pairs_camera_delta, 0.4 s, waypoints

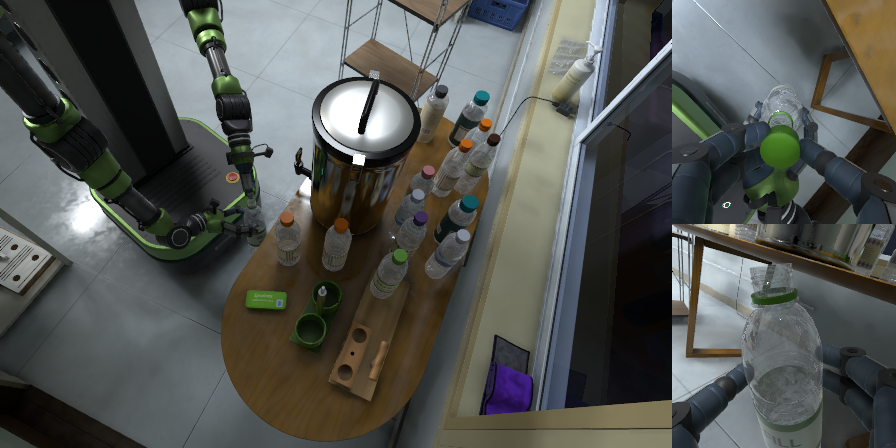R -261 -10 1210, 96 1 28, 20 65 -74, 50, tips 0 -33 145, 12 34 146, -12 34 146. L -253 -97 1132, 2 75 67, 26 64 -72, 21, tips 0 19 144, 12 -20 146, -12 -19 146. Base. Camera 1435, 9 -47 -88

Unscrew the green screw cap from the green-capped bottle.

R: position x=+54 y=-65 z=+15 rotation rx=+17.3 ry=-13.4 rz=+3.6 grip=-14 thumb thumb_x=+0 thumb_y=+15 thumb_z=-3 index index_x=+0 index_y=-13 index_z=-2 middle middle_x=+0 middle_y=-13 middle_z=-3 | L: position x=+57 y=-70 z=-91 rotation rx=+5.9 ry=+24.4 rz=+8.2 grip=-14 thumb thumb_x=+0 thumb_y=-23 thumb_z=-10 index index_x=+0 index_y=+21 index_z=-8 middle middle_x=+0 middle_y=+21 middle_z=-8 | base forward=+0 left=+0 turn_left=+0.0
